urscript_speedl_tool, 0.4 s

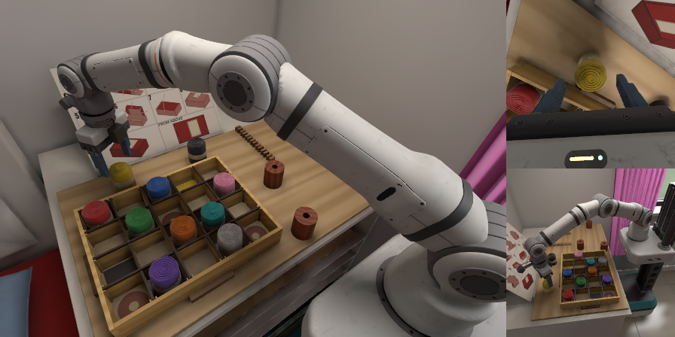R -320 483 526, 0 100 0, 30 0 95, 75. Base. Camera 593, 3 68 73, 100 -5 0

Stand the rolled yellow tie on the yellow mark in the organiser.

speedl(in_tool([0.000, 0.000, 0.057, -0.01, 0.01, 0.02]), a=5)
rq_move(173)
set_base([0.000, 0.000, 0.000])
